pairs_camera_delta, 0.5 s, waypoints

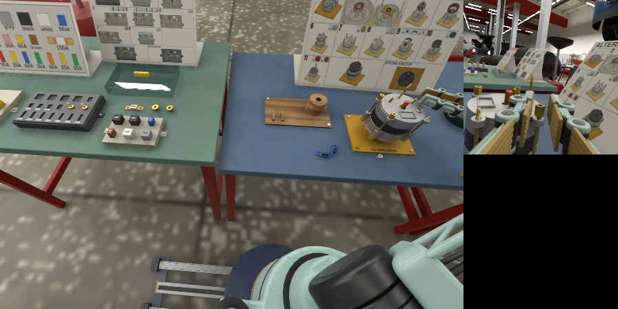R 643 -185 674, -88 -41 25, 48 -75 46, 24. Base. Camera 1443, 0 -53 -85

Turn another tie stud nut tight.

position x=-7 y=-8 z=-5 rotation rx=-15.4 ry=+23.4 rz=-15.8 | base forward=+0 left=+0 turn_left=+0.0
